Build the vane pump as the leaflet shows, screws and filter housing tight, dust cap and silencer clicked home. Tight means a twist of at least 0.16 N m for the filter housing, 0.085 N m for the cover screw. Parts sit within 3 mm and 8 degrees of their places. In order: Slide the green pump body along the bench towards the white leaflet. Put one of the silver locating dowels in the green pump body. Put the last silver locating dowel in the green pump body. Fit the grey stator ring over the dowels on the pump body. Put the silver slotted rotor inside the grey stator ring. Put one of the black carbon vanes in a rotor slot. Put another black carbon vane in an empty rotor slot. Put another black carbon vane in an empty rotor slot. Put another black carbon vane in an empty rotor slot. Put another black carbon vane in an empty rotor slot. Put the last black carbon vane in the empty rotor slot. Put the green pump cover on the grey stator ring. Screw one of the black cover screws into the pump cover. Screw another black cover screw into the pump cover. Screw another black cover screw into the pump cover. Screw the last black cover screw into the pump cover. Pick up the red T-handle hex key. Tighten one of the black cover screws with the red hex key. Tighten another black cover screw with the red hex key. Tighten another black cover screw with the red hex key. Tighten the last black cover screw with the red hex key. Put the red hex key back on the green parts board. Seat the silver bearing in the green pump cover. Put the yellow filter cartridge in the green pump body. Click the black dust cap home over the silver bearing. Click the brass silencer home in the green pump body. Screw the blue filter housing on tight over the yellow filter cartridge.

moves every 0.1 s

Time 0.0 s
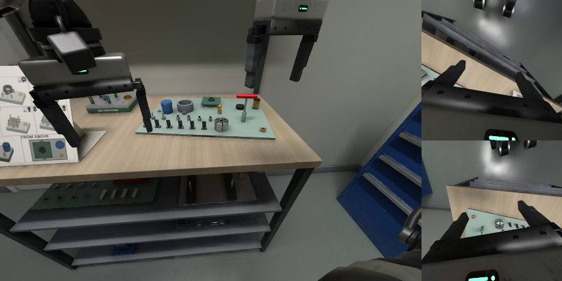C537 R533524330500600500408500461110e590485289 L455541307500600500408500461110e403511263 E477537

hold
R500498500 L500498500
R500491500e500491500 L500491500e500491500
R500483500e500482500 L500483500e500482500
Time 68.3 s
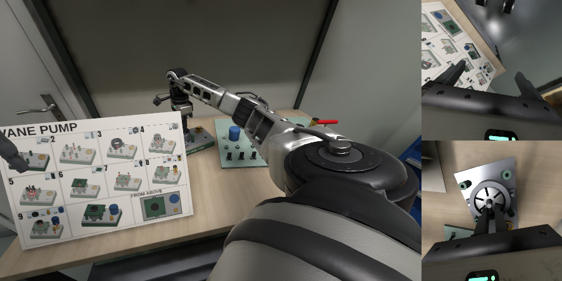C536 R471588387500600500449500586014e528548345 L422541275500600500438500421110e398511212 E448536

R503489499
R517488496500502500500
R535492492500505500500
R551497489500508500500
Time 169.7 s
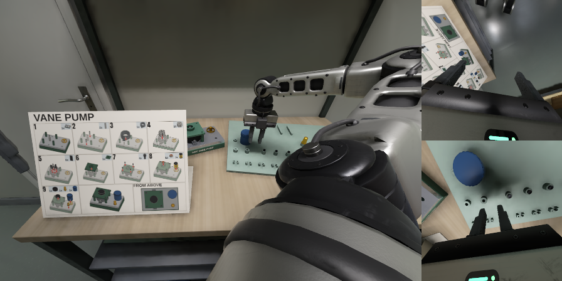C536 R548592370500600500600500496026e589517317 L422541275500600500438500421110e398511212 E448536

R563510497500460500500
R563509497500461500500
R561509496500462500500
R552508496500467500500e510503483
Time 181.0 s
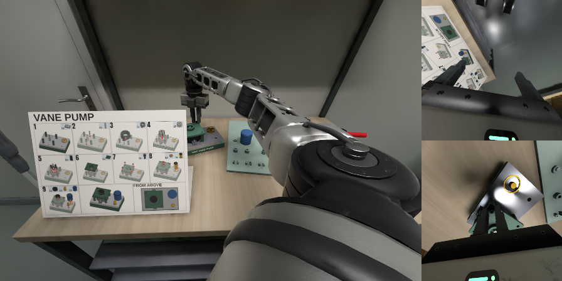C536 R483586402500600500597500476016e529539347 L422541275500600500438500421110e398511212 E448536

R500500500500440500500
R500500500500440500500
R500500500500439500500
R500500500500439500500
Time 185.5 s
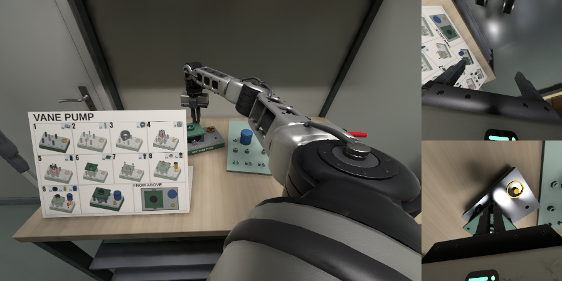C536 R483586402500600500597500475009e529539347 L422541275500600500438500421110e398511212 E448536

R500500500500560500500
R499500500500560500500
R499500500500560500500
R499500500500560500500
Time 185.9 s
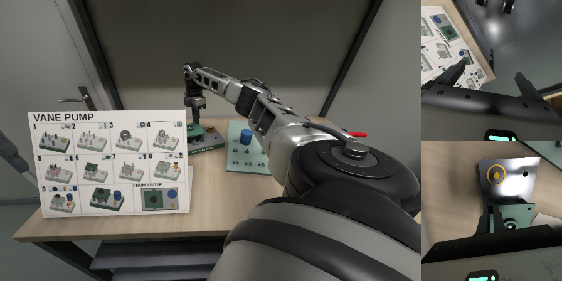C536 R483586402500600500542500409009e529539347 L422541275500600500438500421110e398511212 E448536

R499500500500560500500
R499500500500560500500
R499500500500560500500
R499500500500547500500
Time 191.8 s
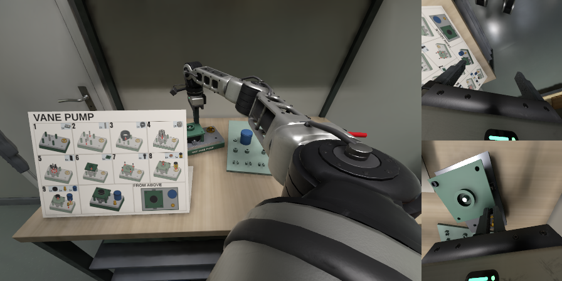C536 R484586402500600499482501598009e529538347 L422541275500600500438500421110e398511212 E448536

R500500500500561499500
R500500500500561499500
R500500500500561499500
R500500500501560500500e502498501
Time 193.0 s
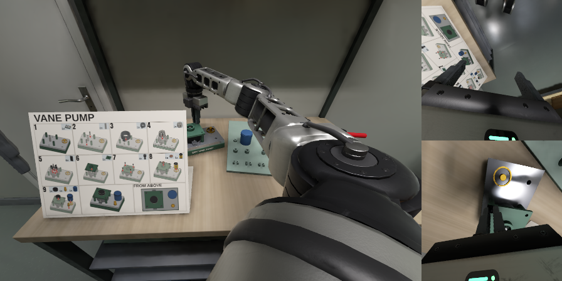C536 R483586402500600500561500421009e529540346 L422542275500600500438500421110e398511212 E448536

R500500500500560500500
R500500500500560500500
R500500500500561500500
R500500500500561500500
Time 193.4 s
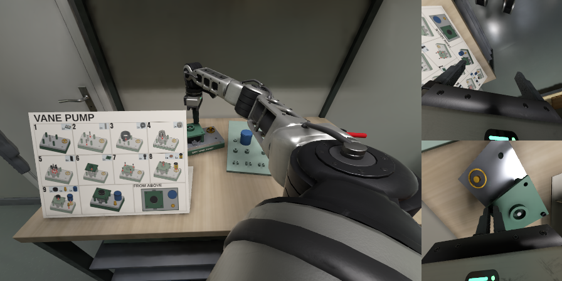C536 R483587402500600500477500403009e529540346 L422542275500600500438500421110e398511212 E448536

R500500500500547500500
R500500500500524500500
hold
hold
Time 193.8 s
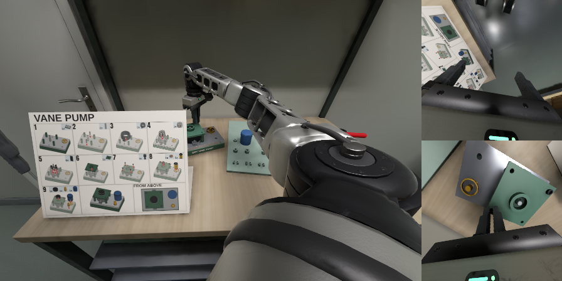C536 R483587402500600500448500415009e529541346 L422542275500600500438500421110e398511212 E448536

hold
hold
R500500500500500500514
R500500500500500500506
hold
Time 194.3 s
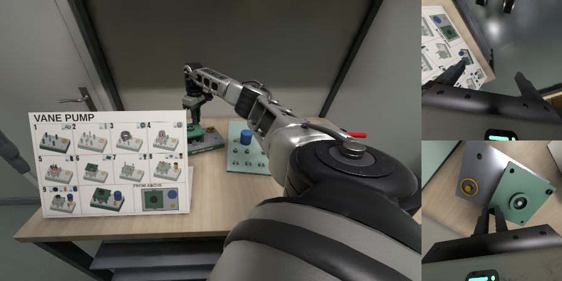C536 R483587402500600500448500415015e529541346 L422542275500600500438500421110e398511212 E448536

hold
R500500500500487500500
R500500500500463500500
R500500500500446500500
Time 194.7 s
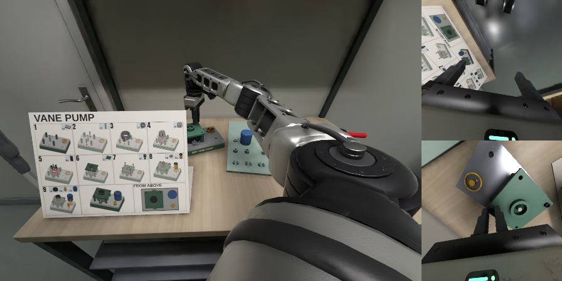C536 R483587402500600500480500402015e529540346 L422542275500600500438500421110e398511212 E448536

R500500500500440500500
R500500500500439500500
R500500500500440500500
R500500500500440500500
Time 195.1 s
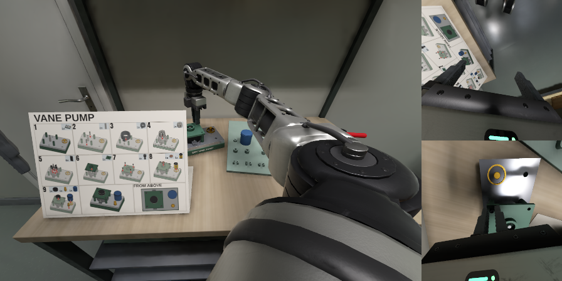C536 R483587402500600500563500422015e529540346 L422542275500600500438500421110e398511212 E448536

R500500501500439500500
R500500501500439500500
R500500500500440500500
R500500500500440500500
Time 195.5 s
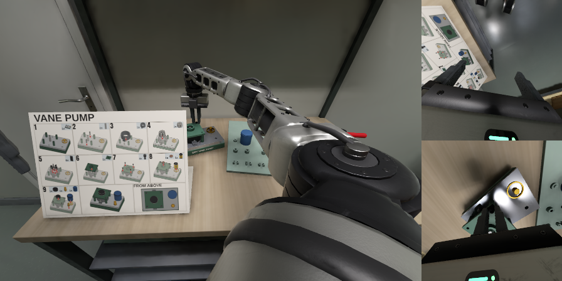C536 R483587402500600500600500499015e529539347 L422542275500600500438500421110e398511212 E448536

R500500500500439501500
R500500500500439501500
R500500500500440500500
R500500500500440500500
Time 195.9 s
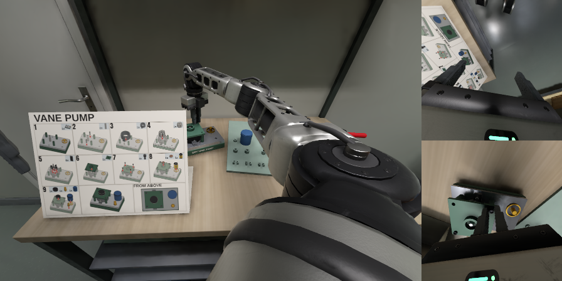C536 R483587402500600500564500577015e529539347 L422542275500600500438500421110e398511212 E448536

R500500500500439500500
R500500500500439500500
R500500500500439500500
R500500500500440501500
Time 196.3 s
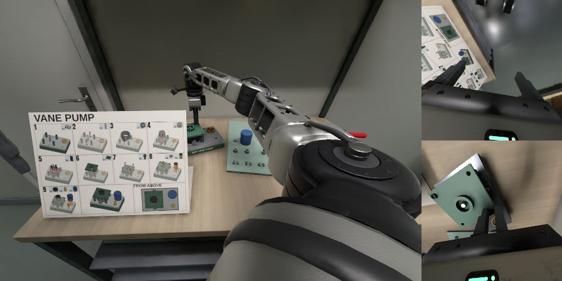C536 R483587402500600500480500598015e529538347 L422542275500600500438500421110e398511212 E448536

R500500500500440501500
R500500500500440500500
R500500500500439500500
R500500500500439500500
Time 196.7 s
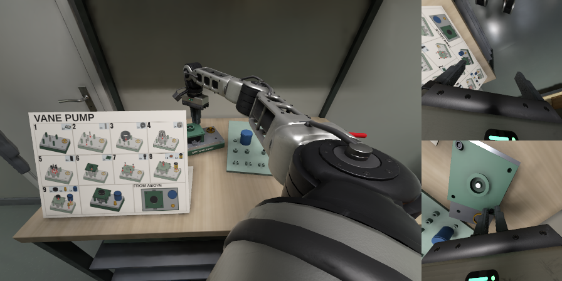C536 R483587402500600500412500547015e529538347 L422542275500600500438500421110e398511212 E448536

R500500500500440500500
R500500500500440500500
R500500500500439500500
R500500500500452500500
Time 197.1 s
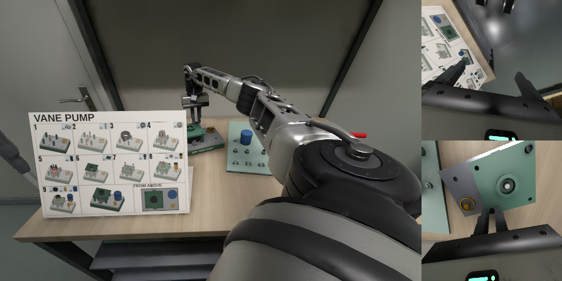C536 R484587402500600500407500463015e529538347 L422542275500600500438500421110e398511212 E448536

R500500500500476500500
hold
hold
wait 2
R500500500500500500486
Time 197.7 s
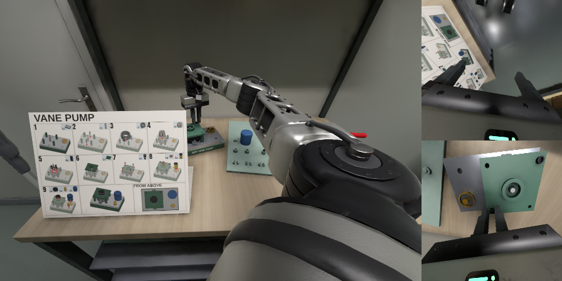C536 R483587402500600500412500453015e529538347 L422542275500600500438500421110e398511212 E448536

hold
R500500499
hold
R500500499500513500500
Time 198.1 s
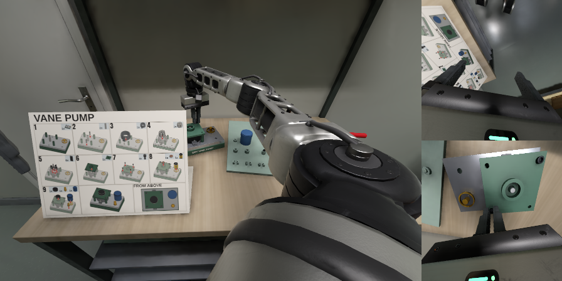C536 R483587402500600500412500452009e530538347 L422542275500600500438500421110e398511212 E448536

R500500500500537500500
R500500500500554500500
R500500499500560500500
R500500499499560500500
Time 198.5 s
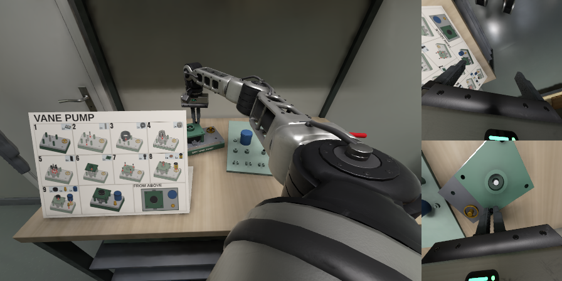C536 R483587402500600500402500518009e530538347 L422542275500600500438500421110e398511212 E448536

R500500499499560500500
R500500499500561500500
R500500500500561500500
R499500500500561500500
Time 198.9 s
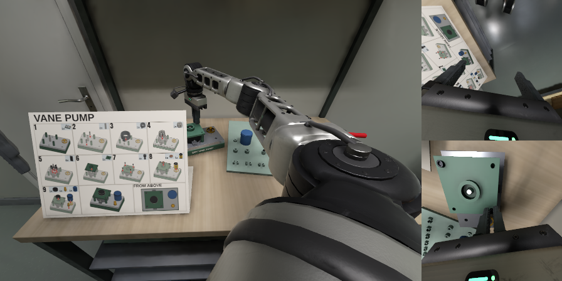C536 R484587402500600500452500588009e530539347 L422542275500600500438500421110e398511212 E448536

R499500500500560500500
R499500500500560500500
R499500500500561500500
R499500500500561500500
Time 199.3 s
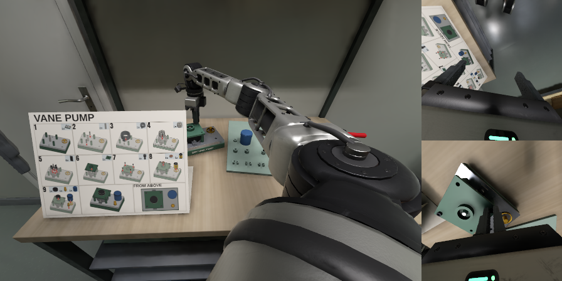C536 R483587402500600500537500593009e529539347 L422542275500600500438500421110e397511212 E448536

R499500500500560500500
R500500500500560500500
R500500500500561500500e500498501
R500500500500561500500
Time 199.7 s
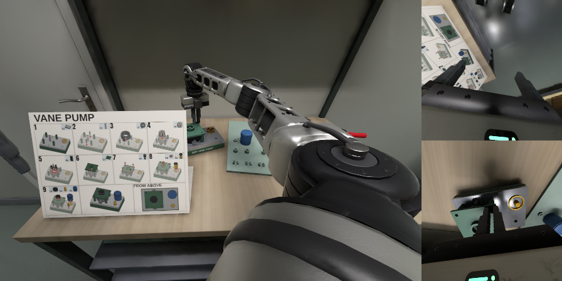C536 R484587402500600500595500530009e529539347 L422542275500600500438500421110e398511212 E448536

R500500500500561500500
R500500500500560500500
R500500500500560500500
R500500500500561500500
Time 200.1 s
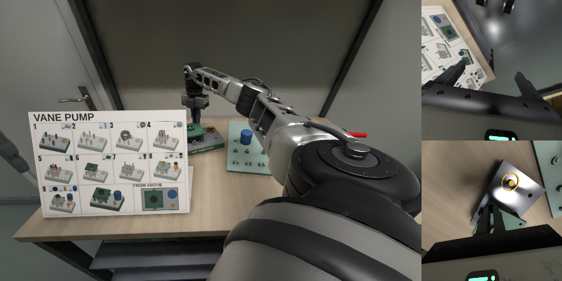C536 R483586402500600500584500445009e529539347 L422541275500600500438500421110e398511212 E448536

R500500500500561500500
R500500500500560500500
R500500500500560500500
R500500500500561500500
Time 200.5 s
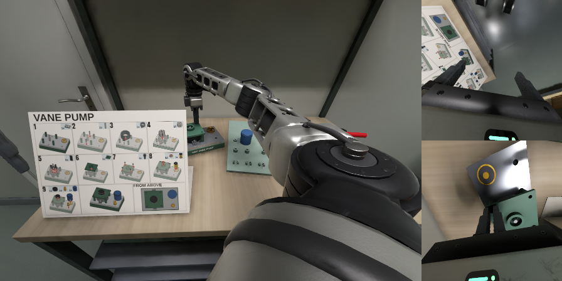C536 R483586402500600500511500401009e529540346 L422541275500600500438500421110e398511212 E448536

R500500500500561500500
R500500500500547500500
R500500500500524500500
hold
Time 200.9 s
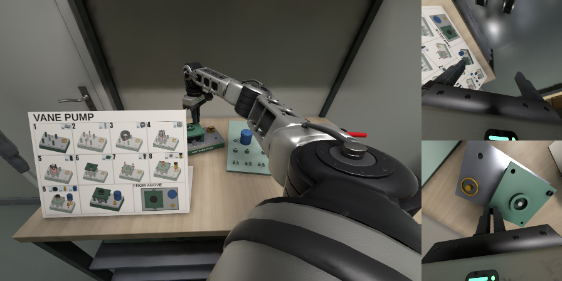C536 R483586402500600500448500415009e529540346 L422541275500600500438500421110e398511212 E448536

hold
hold
hold
R500500500499500500514
R500500500499500500506
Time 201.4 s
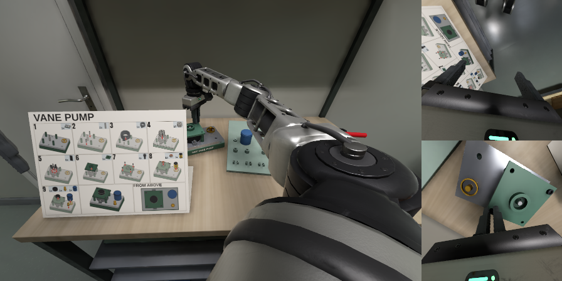C536 R483586402500600499447500415009e529540346 L422541275500600500438500421110e398511212 E448536

R500500500500500500500
hold
hold
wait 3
R500494500
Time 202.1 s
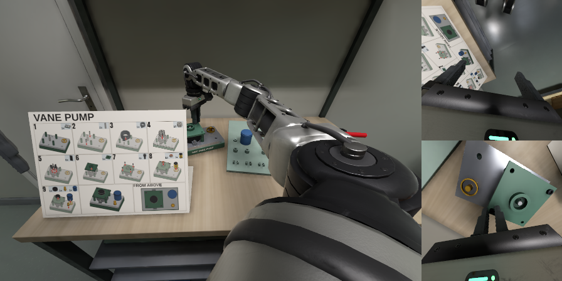C536 R483586402500600500447500415015e529540346 L422541275500600500438500421110e398511212 E448536

R503489499500497500500
R516489494500481500500
R531493489500463500500
R542498485500452500500
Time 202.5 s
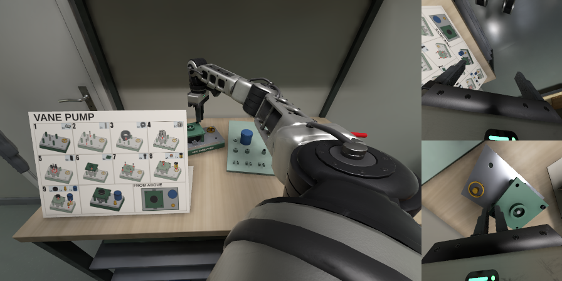C536 R490583400500600500472500404015e537539346 L422541275500600500438500421110e398511212 E448536

R546503482500447500500
R548505482499444500500
R548506482499444500511
R548507482499444500500
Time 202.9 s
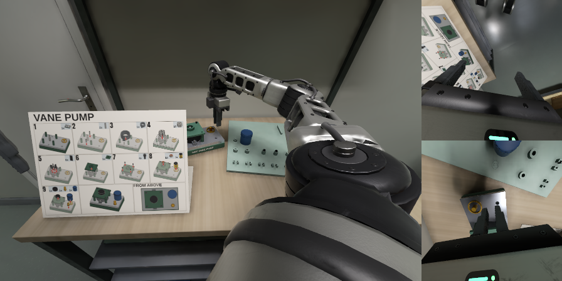C536 R510584392500600500549500413026e560539341 L422541275500600500438500421110e398511212 E448536

R548508482500444500500
R548508482500444500500
R548508482499444500500
R548508483499443500500e535487472
